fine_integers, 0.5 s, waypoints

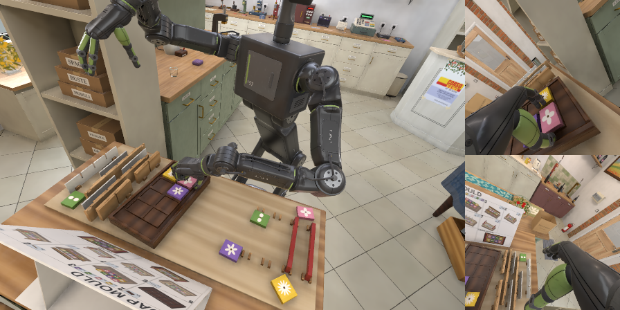R 579 -106 420, 0 0 -100, 100 0 0, 96, tips 15 -12 123, 21 106 124, 4 106 125, -13 107 122, -28 104 102. L 473 54 61, 12 -18 -98, -36 91 -21, 58, tips 15 -9 124, 24 -82 126, 7 -83 125, -10 -43 56, -22 -42 51. Base. Camera 763 527 647, -56 -53 -64, -74 67 10
57864,-10637,41992,-22200,-22207,43,9600,1493,-1202,12307,2112,10563,12425,394,10632,12533,-1255,10667,12163,-2816,10435,10224,47347,5383,6107,-5858,29887,-3119,5847,1504,-920,12444,2396,-8241,12555,657,-8294,12512,-971,-4281,5580,-2199,-4184,5116,0,0,0

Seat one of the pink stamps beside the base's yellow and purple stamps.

57886,-10664,41978,-22202,-22210,53,9600,1492,-1200,12307,2113,10562,12425,393,10631,12533,-1256,10666,12164,-2816,10434,10224,46220,7848,7614,-5884,30014,-2815,6362,1500,-544,12444,2395,-8706,12554,658,-8659,12512,-971,-4181,5880,-2149,-4034,5316,5,10,1
